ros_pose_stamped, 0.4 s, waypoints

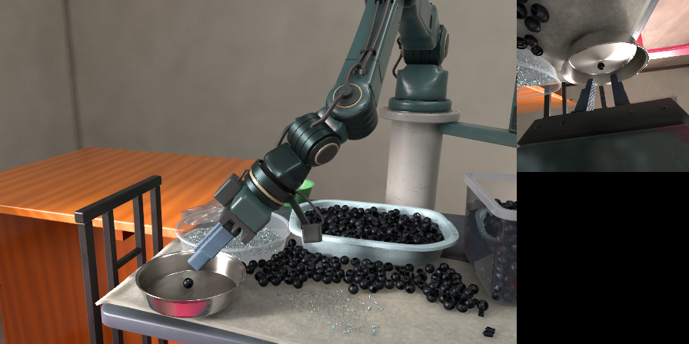R 615 220 70, 57 -35 -74, 52 85 1, 29. Camera 803 761 334, -44 -86 -25, -89 45 1
pose: {position: {x: 0.6146, y: 0.2201, z: 0.0703}, orientation: {x: 0.254, y: 0.898, z: -0.095, w: 0.347}}
gripper: {position: 0.0286}

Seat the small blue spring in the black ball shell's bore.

pose: {position: {x: 0.6031, y: 0.2266, z: 0.1008}, orientation: {x: 0.254, y: 0.898, z: -0.096, w: 0.347}}
gripper: {position: 0.0300}
